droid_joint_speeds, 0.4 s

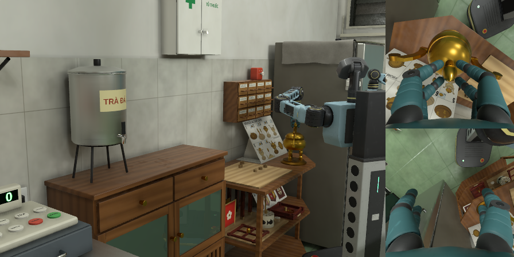R joints 46 103 7 137 139 -115 -36, 218 -301 371, 0 0 -100, 0 100 0, 112, tips 19 -66 131, 19 66 131, -19 66 131, -19 -66 131. L joints 98 11 -84 67 -85 100 -151, 530 23 253, 0 -1 -100, -89 46 0, 21, tips 19 18 131, 19 -18 131, -19 -18 131, -19 18 131. Torso joints 609. Base. Camera -1698 1624 676, 92 -36 -17, -37 -93 0

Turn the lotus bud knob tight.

[0.01, -0.01, -0.01, 0.01, -0.01, 0.00, 0.01, 0.00, 0.000, 0.000, 0.000, 0.000, 0.000, 0.000, 0.000, 0.000, 0.000, 0.000, 0.000, 0.000, 0.05, -0.02, -0.08, -0.04, 0.08, -0.03, 2.19, 0.81, 0.000, 0.000, 0.000, 0.000, 0.000, 0.000, 0.000, 0.000, 0.000, 0.000, 0.000, 0.000, 0.002, 0.000, 0.000, 0.000]
